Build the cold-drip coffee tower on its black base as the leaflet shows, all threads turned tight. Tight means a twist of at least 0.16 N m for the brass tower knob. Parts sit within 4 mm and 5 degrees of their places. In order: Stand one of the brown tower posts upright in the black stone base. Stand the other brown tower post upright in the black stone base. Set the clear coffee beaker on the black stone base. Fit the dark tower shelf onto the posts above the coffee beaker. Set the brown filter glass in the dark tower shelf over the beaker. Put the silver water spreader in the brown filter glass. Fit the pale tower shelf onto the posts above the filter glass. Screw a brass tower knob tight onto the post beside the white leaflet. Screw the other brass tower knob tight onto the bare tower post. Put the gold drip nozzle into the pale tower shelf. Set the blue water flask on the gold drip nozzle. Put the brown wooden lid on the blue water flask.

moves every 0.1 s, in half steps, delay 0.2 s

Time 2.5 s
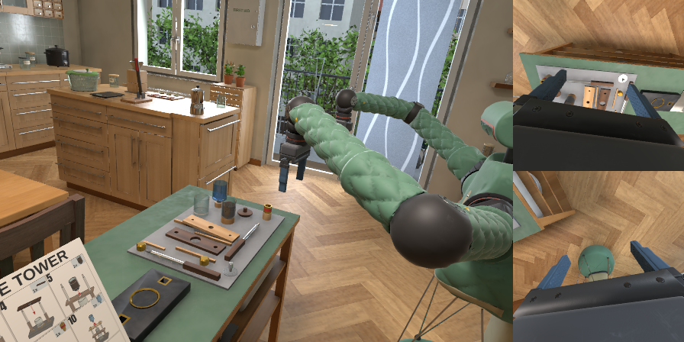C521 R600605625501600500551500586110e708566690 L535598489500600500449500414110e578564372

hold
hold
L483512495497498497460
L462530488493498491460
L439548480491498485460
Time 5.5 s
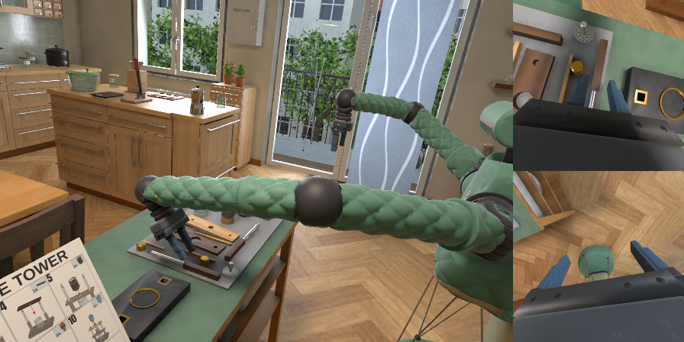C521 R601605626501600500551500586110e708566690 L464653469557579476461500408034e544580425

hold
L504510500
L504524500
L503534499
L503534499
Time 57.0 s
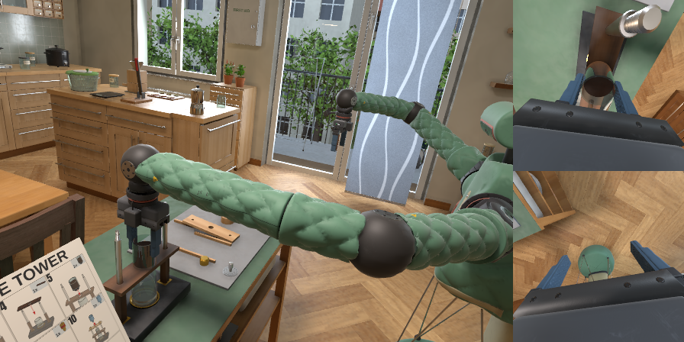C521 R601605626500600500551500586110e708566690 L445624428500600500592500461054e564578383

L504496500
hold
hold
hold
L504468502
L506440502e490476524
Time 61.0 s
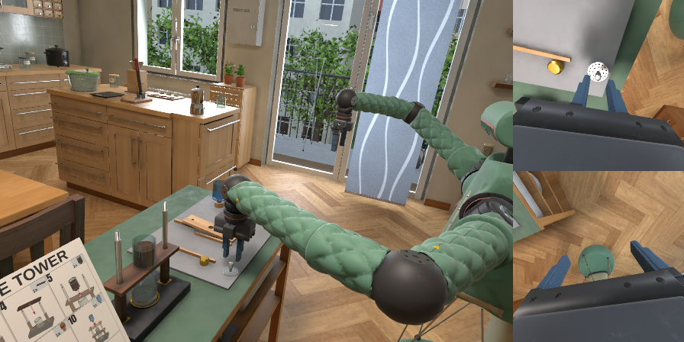C521 R601604626500600500551500586110e708566690 L496654469500600500592500461030e573589369

hold
hold
L502496501500500500470
hold
hold
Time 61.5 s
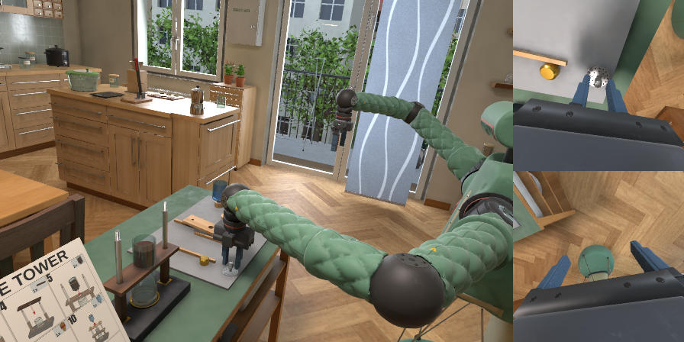C521 R601604626500600500551500586110e708566690 L496659469500600500592500461030e573590369

hold
hold
hold
L503472499
L502444496
L489422480e501480503
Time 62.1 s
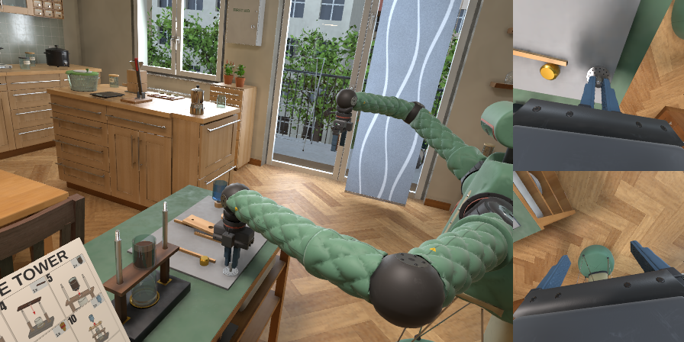C521 R601605626501600500551500586110e708566690 L496659469500600500592500461013e573590369

L474416459
L460416442
L455424433
L452426429
L451426427e498484506
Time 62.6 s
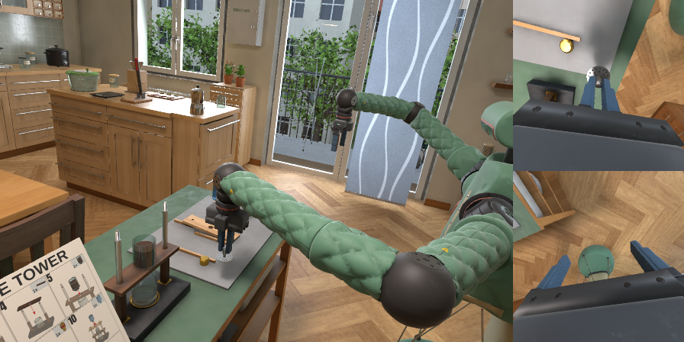C521 R601604626500600500551500586110e708566690 L489640460500600500592500461013e575588367

L451426427e497480507
L451424427e493480512
L454428428e489482515
L451426427e488478519
L449428431e483472525
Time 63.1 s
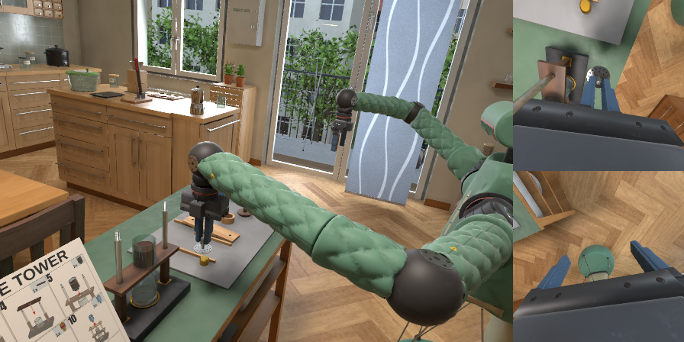C521 R601605626500600500551500586110e708566690 L476622441500600500592500461013e577585365

L445430435e477468534
L431438449
L415452470
L410480501
L419506522
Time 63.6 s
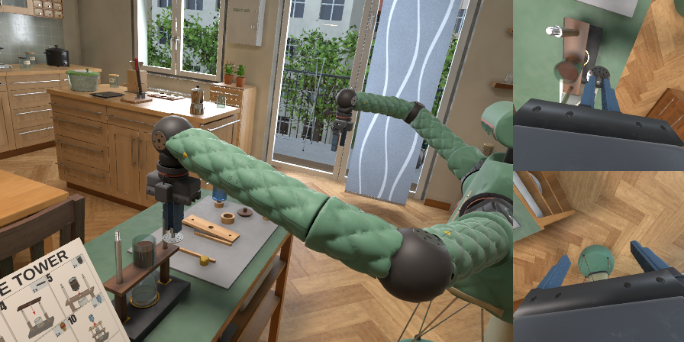C521 R601604626500600500551500586110e708566690 L460605425501600501592500461013e573579371

L449526524e457490564
L475528513
L494516504
hold
hold
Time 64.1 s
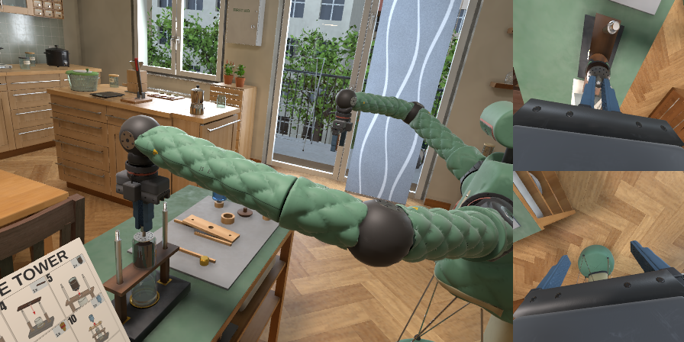C521 R600605626501600500551500586110e708566690 L445609427500600500592500461013e564574385

hold
hold
hold
L504504502
L504512502
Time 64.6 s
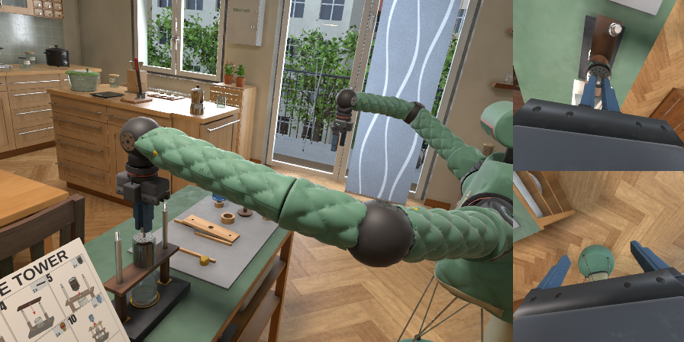C521 R601605626501600500551500586110e708566690 L445609428500600500592500461013e563574386

L501518503
L502516501
L504516502
L504512500
L504506502
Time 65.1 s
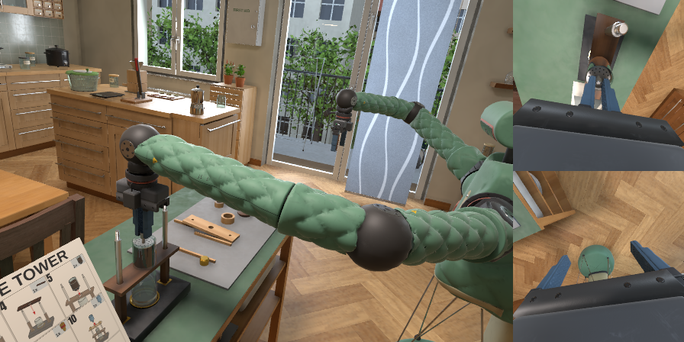C521 R601605626501600500551500586110e708566690 L444614428500600500592500461013e563576385

hold
hold
hold
L504500502500500500515
hold
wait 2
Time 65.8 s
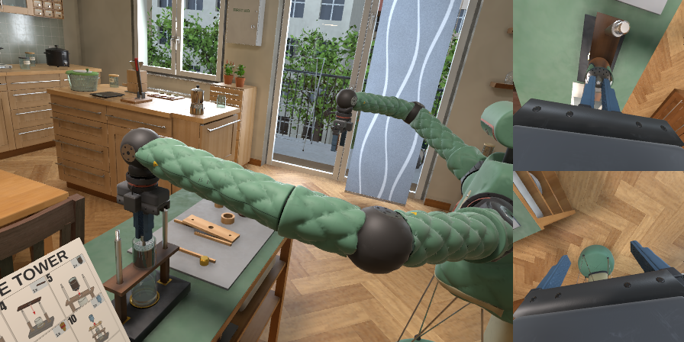C521 R601605626500600500551500586110e708566690 L445615428500600500592500461013e563577385

hold
hold
hold
L503494499
hold
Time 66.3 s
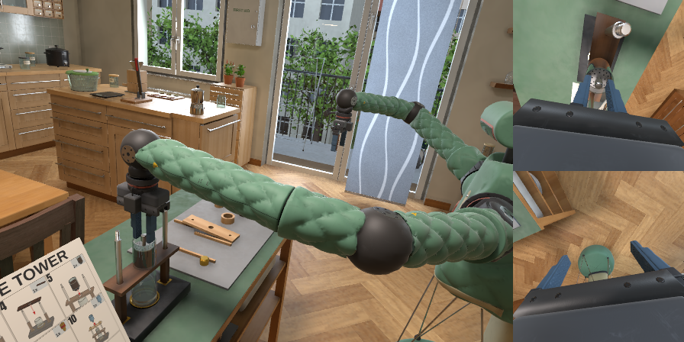C521 R601604626501600500551500586110e708566690 L445616428500600500592500461028e563577385

hold
L504496502
hold
hold
L506494502
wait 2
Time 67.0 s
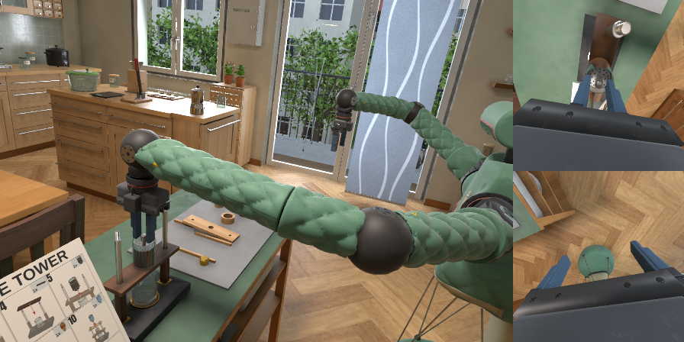C521 R601605626501600500551500586110e708566690 L445616428500600500592500461028e563577385

hold
L512488523
L524480547e490486519
L533474577500506500500
L537476592500510500500
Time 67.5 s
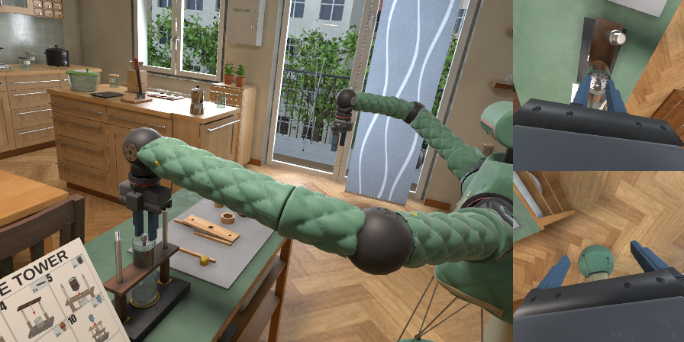C521 R601605626501600500551500586110e708566690 L446615431500600500592500461028e563577384

L536488604500520500500
L531504607500530500500e476488542
L525522604497540501500
L521534604499548502540
L518542601499554502540
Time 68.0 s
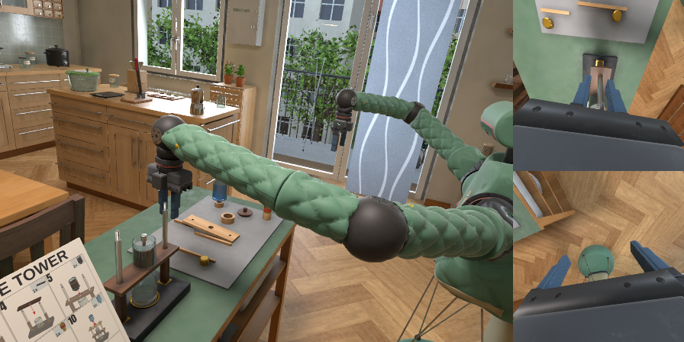C521 R601604626501600500551500586110e708566690 L454613456500600499584500446028e562574388

L517548598500556500540e465508557
L515548598499556502520e466504559
L513548601499556502500e467508562
L514548599499556502500e466512564
L514550599499556502500e465518568
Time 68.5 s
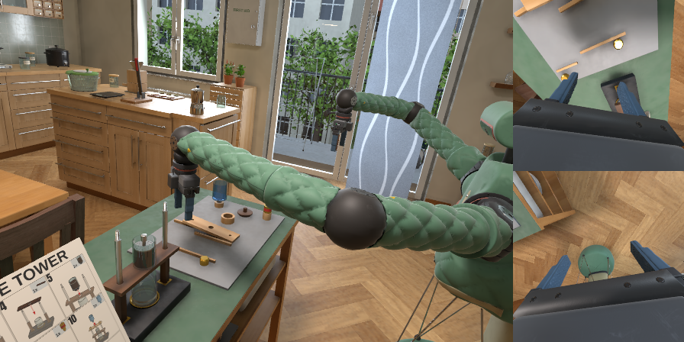C521 R601605626501600500551500586110e708566690 L458626482498600498549500413072e556574398

L515550598499556502500e467518568
L514548599501556503500e468518571
L515548598501556503500e469518574
L514548599501556503500e470522576
L514546595501554503500e470526576
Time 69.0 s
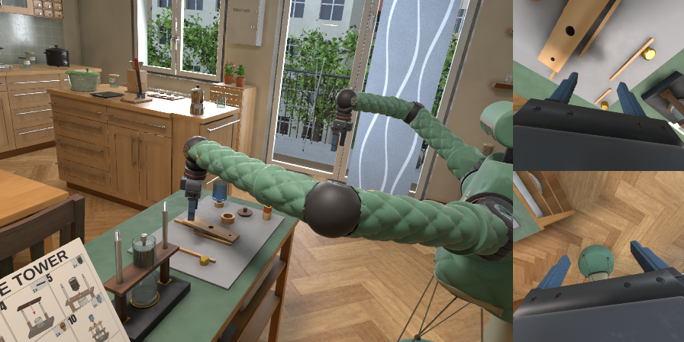C521 R601605626501600500551500586110e708566690 L461640508496600499500499400072e549577412

L513542586501548503500e474524572
L512530564501536503500
L508518543501526503500
L505506519
L503500508500504500500
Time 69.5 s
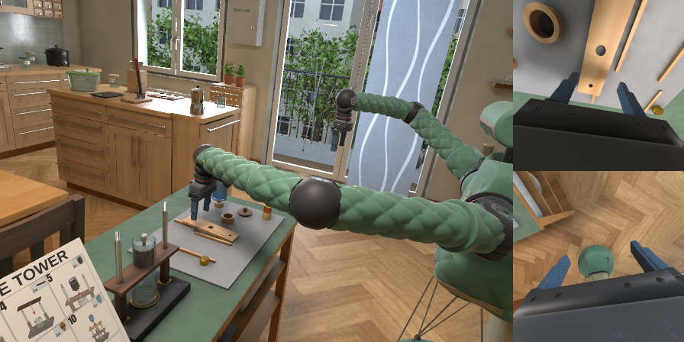C521 R601605626501600500551500586110e708566690 L463651529494600502459499409072e544581426

hold
hold
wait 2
L501496498
L502496496
hold
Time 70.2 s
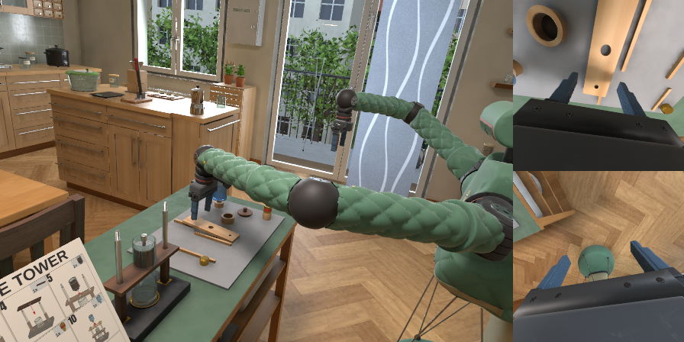C521 R601605626500600500551500586110e708566690 L464652531494600502456499410072e543582428

hold
hold
L500508500
L500524500
L500534500
L500534500
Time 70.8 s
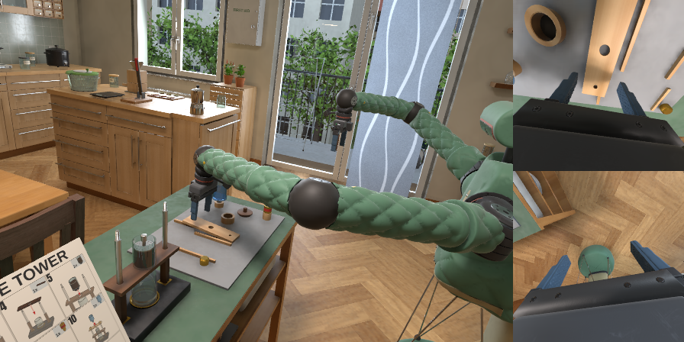C521 R601604626500600500551500586110e708566690 L463652530494600502456499410072e543582428

L500528500
L502520501e493514521
L502508501e493510521
Le493508521
hold
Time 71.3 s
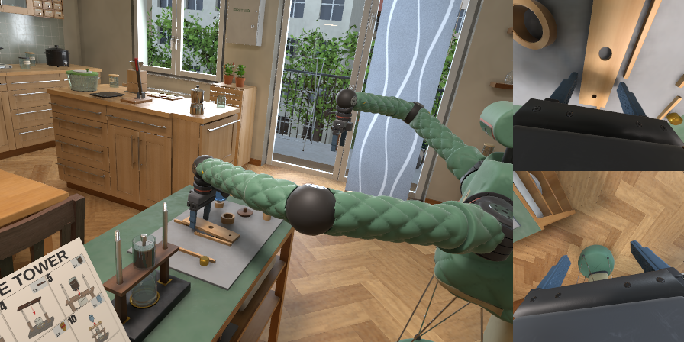C521 R601605626501600500551500586110e708566690 L463661530494600502456499410072e542586429

L503498499500500500471
hold
hold
hold
hold
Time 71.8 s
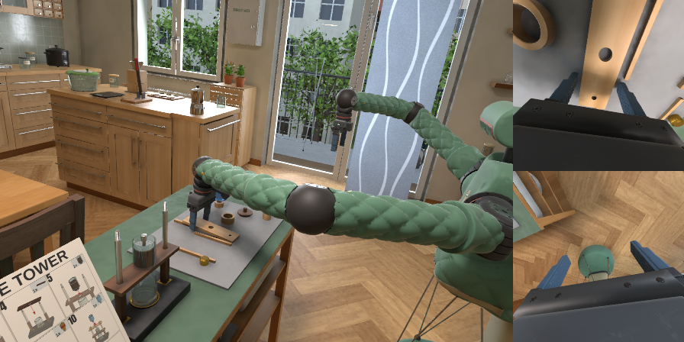C521 R601605626500600500551500586110e708566690 L463662530494600502456499410063e542586429

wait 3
L502470501500502500500
L503442497500506500500
L506418475500518500500e505476493
L507408449498530499500e511476474
L507410427499538497500e515480459
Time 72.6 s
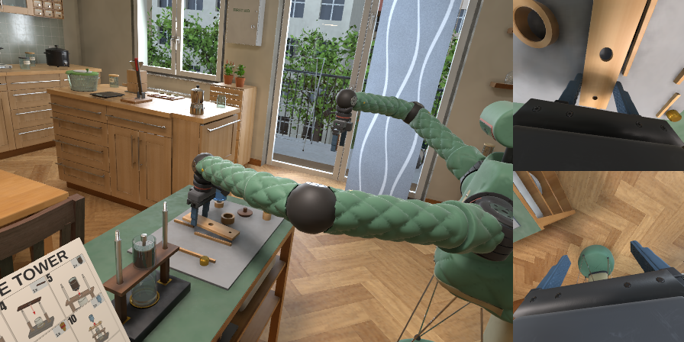C521 R600605626501600500551500586110e708566690 L463657530494600502454499411055e543585428

L507416416499540497500e519486451
L508422414499540497500e518490453
L507422412498542499500e520490452
L510420411498542499500e519488456
L510420411496540498500e519492460
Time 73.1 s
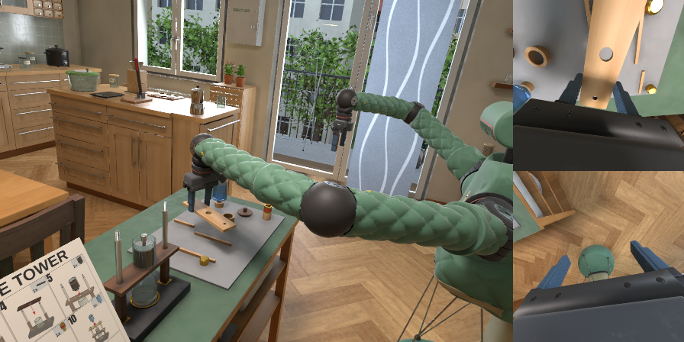C521 R601605626500600500551500586110e708566690 L464636512496600503428500430055e548578413

L510418411496540498500e521492461
L509420413498540499500e519492465
L508422414498540499500e517490470
L508424414496540498500e517490475
L507420412496542498500e516490477
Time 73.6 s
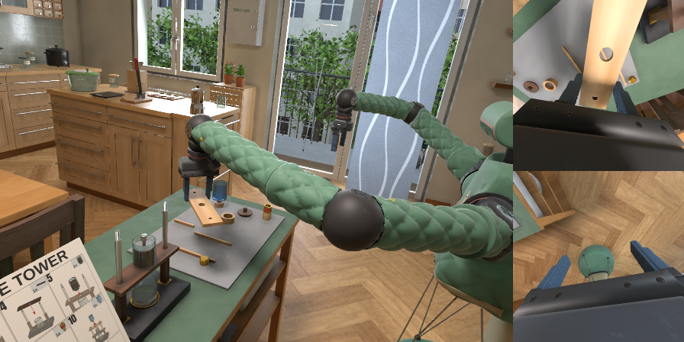C521 R601604626500600500551500586110e708566690 L466615489498600503408499462055e556575397

L503424412498542499500e515492480
L492432405498544499500e510492487
L477442401496544500500e507494494
L459462407496542500500e496494509
L446478407497544501500e488496519
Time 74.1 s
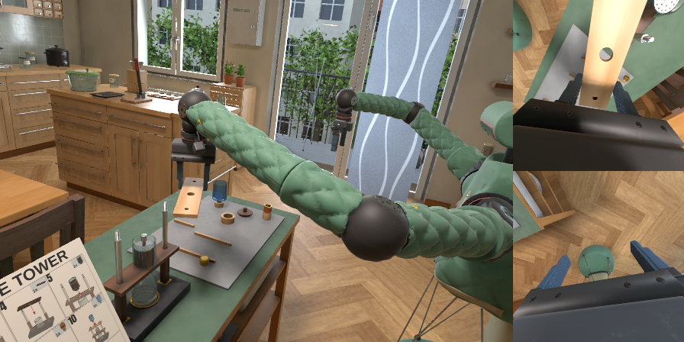C521 R601605626500600500551500586110e708566690 L465597465500600502400500499055e562573387

L443500419497538501500e485500524
L447512432497532501500
L465522455497520501500
L483526478499510502500
L496520494499504502500
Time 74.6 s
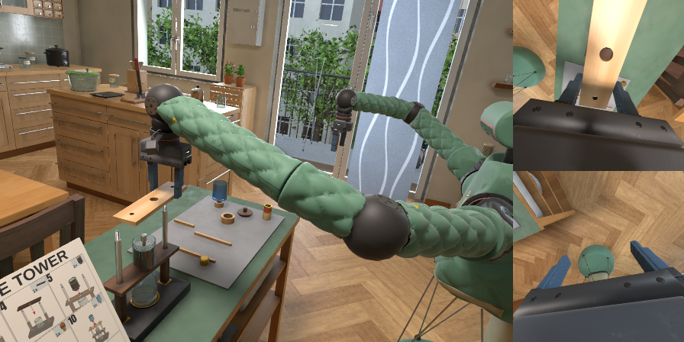C521 R601605626501600500551500586110e708566690 L452594442501600501406501535055e562573389

hold
hold
hold
hold
hold
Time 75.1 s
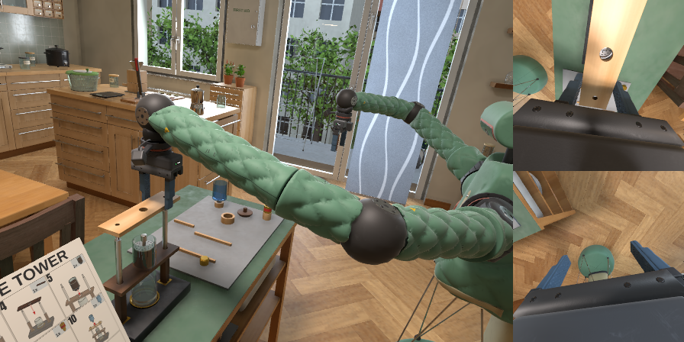C521 R601604626500600500551500586110e708566690 L449598439500600500408500539055e562575388

L504496502
hold
hold
L504494502
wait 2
L504504502499500502500
L502514501499502502500
L503520499
L503520499
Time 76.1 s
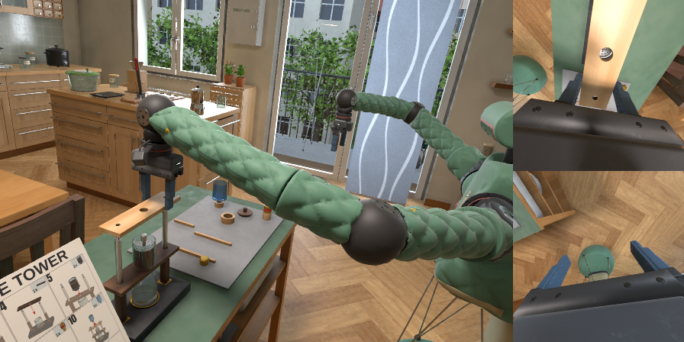C521 R601605626500600500551500586110e708566690 L450599440500600500408500539055e562575388

L504520500
L504516502
L504508502
hold
hold
